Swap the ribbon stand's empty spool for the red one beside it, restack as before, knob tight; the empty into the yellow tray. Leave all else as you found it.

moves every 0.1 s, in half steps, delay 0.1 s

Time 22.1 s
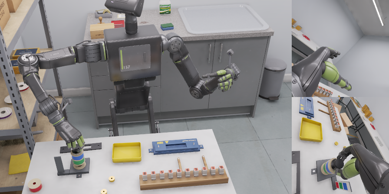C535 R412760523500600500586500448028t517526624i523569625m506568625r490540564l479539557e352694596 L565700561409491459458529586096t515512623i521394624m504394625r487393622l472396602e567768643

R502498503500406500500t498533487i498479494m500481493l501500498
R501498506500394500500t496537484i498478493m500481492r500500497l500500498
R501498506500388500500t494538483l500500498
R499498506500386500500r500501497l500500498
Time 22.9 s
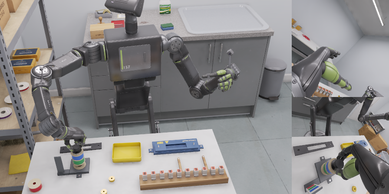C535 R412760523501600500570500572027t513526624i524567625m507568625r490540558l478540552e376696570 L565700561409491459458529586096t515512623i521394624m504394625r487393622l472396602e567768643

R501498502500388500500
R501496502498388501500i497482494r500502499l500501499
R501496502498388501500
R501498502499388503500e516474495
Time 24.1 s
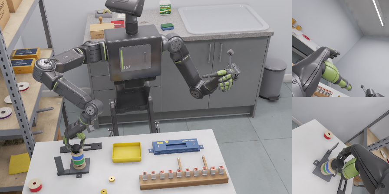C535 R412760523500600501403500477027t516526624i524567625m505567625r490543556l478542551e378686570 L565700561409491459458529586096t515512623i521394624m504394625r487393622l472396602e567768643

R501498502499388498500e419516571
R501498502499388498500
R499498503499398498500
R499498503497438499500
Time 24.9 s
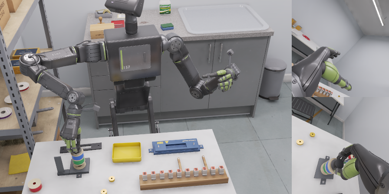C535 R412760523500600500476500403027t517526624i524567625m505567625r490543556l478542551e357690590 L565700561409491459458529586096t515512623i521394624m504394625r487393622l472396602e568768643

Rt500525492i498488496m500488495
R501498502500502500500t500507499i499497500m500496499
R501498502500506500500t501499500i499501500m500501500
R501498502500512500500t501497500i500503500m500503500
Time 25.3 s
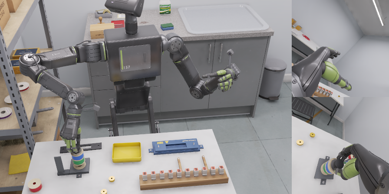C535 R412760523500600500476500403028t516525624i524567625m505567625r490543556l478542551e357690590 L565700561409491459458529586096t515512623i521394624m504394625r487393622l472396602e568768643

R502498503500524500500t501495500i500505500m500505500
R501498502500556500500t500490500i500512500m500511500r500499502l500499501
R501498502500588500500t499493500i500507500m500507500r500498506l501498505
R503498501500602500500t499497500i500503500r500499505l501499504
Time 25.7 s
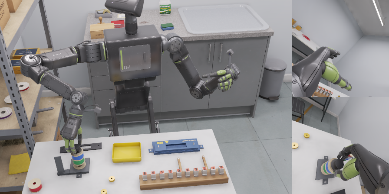C535 R412760523500600500455500411041t517518625i524574626m506574626r490543556l478541551e360689585 L565700561409491459458529586096t515512623i521394624m504394625r487393622l472396602e568768643

R501498502500606500500m501500500r500499503l501498504
R498496501501606502500t499501500r500498503l501498503e571500440
R498496501501606502500r500498503
R499498503499606503500r500500502l500500502e563506457
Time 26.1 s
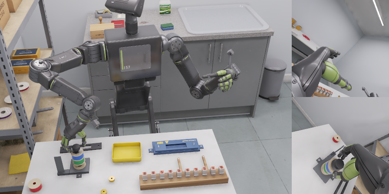C535 R412760523501600500405501467048t516515625i524578625m506578626r490540562l479538556e375689571 L565700561409491459458529586096t515512623i521394624m504394625r487393622l472396602e567768643

R499500503498604501500r500500502e556498468
R499498503500604500500e551494473
R499496503500604500500r500500502l500501501e540500480
R499496503500604500500
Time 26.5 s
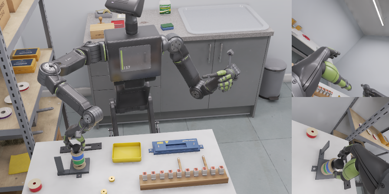C535 R412760523500600500410500544047t515516625i524578625m506578626r490539565l479538558e386689564 L565701561409491459458529586096t515512623i521394624m504394625r487393622l472396602e568769643

R497498502500604500500
R497500502500604500500
R498500504498604501500
R498498504498604501500
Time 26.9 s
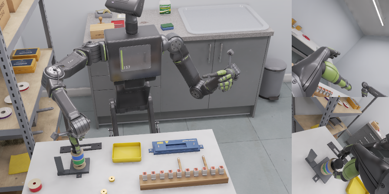C535 R412760523500600501466500594047t515516625i524578625m506578626r490540566l479539559e389693562 L565700561409491459458529586096t515512623i521394624m504394625r487393622l472396602e568768643

R498498504498604501500e463504520
R498498504499604498500
R499498503499604498500
R499498503500606500500
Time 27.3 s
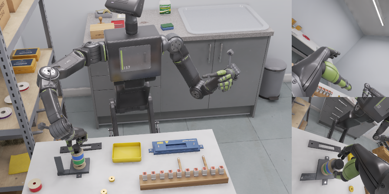C535 R412760523499600500533500594047t515516625i524578625m506578626r490540566l479539559e381695566 L565700561409491459458529586096t515512623i521394624m504394625r487393622l472396602e568768643

R499498503498606501500
R499498503498604501500
R500498504497604499500
R502496503497604499500
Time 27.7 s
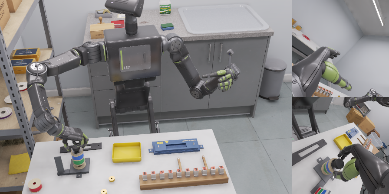C535 R411760523499600501594500535047t515516625i524578625m506578626r490540566l479539559e365695579 L565700561409491459458529586096t515512623i521394624m504394625r487393622l472396602e568768643

R502496503497602499500
R504498502497590499500
R502498503500580500500
R504496502500564500500
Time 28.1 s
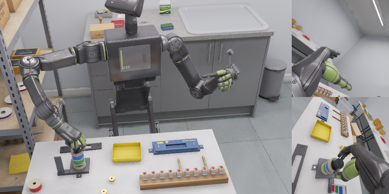C535 R411760523500600500593500463047t515516625i524577625m506578626r490540566l479539559e354695594 L565700561409491459458529586096t515512623i521394624m504394625r487393622l472396602e568768643

R504496502499534498500
hold
hold
hold
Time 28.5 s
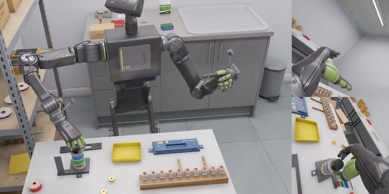C535 R412760523500600500578500437047t515516625i524577625m506578626r490540566l479539559e352695598 L565700561409491459458529586096t515512623i521394624m504394625r487393622l472396602e568768643

hold
hold
R500496504
hold
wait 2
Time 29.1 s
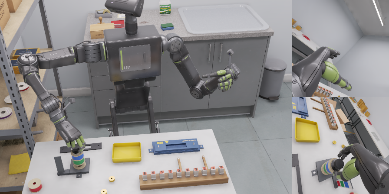C535 R412760524500600500578500438047t515516625i524577625m506578626r490540566l479539559e351695598 L565700561409491459458529586096t515512623i521394624m504394625r487393622l472396602e568768643

Rt500505500i500495500m500494500
hold
Rt500505500i500495500m500494500
Rt500504500i500495500m500494500
Rt500504500i500495500m500494500
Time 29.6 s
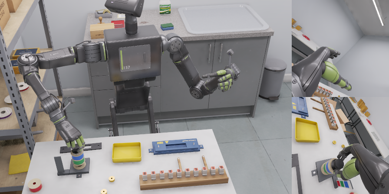C535 R412760524500600500578500438036t515521625i524572625m506571626r490540566l479539559e351695598 L565700561409491459458529586096t515512623i521394624m504394625r487393622l472396602e568768643

R500496504500498500500t500504500i500494500m500499500
Rt500505500i500494500m500500499
R499498503500494500500t500508498i499496499m500494498
R499498503500484500500t502521494i498489497m499486495r500500498l500500498
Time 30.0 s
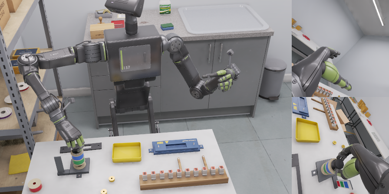C535 R412759524500600500579500439031t515524625i524568626m506570626r490540566l479539559e351695598 L565700561409491459458529586096t515512623i521394624m504394625r487393622l472396602e568768643

R499498503500470500500t503528490i498485495m499483494r500500497l501500497
R499498503501444502500t502529490i498484495m499483494
R499498503501420502500t502532488i497482494m500481493r500500497l501501497
R499498503500404500500t501528490i497485495m500483494r500500497
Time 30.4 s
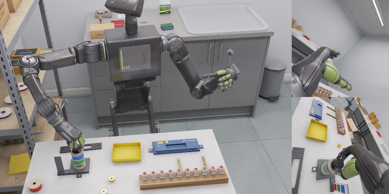C535 R412759524500600501594501466027t516526624i524567626m505568626r491540563l479539556e353695595 L565700561409491459458529586096t515512623i521394624m504394625r487393622l472396602e568768643

R499498503500394500500i498485495r500500497l500500498
R499498503500388500500r500500497l500500498
R499498503500386500500t501526491i498486496m500485494l500500498
R500498504500386500500t501528489i498485495m500484493r500501497l500501498
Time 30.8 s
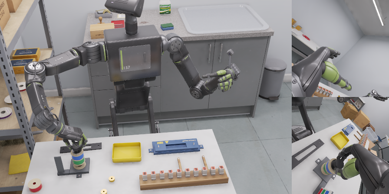C535 R412759523500600500591500542027t516526624i524567625m506568626r491540560l479540553e364696580 L565700561409491459458529586096t515512623i521394624m504394625r487393622l472396602e568768643

R500498504500388500500t501532487i498483494m500482492e581498436
R500498504501386502500t502536485i498482494m499481492l500501499
R500496504501386502500t503538484i497482494m499480492r499501499l500501499
R500496504501386502500
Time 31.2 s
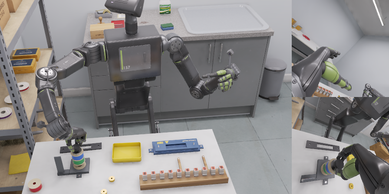C535 R412760523500600500539500592027t516525624i525566625m506567625r491540557l479541552e380696567 L565700561409491459458529586096t515512623i521394624m504394625r487393622l472396602e568768643

R502496503500386500500m500481492r499501499e543476478
R502496503500386500500
R502496503500386500500
R502496503500386500500t501538483r500502499
